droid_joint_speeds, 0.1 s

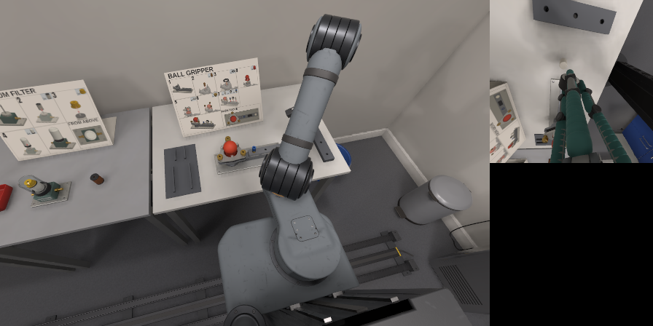R joints -1 38 41 106 -10 38 -7, 519 -216 126, 1 0 -100, -62 -78 0, 25. Torso joints 824. Camera 6 153 843, 51 -12 -85, -23 -97 0

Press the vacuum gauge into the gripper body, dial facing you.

[-0.50, 0.28, -0.03, 0.17, 0.03, -0.13, 1.74, 1.00, 0.000]
